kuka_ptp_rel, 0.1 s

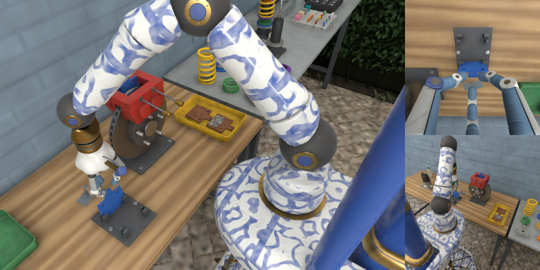R joints -15 35 18 101 -15 46 -19, 474 228 137, 1 0 -100, 50 87 0, 26, tips 0 -21 147, 18 11 147, -18 10 146. Torso joints 534. Base. Camera -11 470 780, 41 -58 -70, -83 -56 -2

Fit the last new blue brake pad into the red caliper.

PTP_REL {A1 -0.15, A2 0.74, A3 -0.21, A4 -0.18, A5 -0.23, A6 -0.54, A7 0.11}
GRIP(25.9)
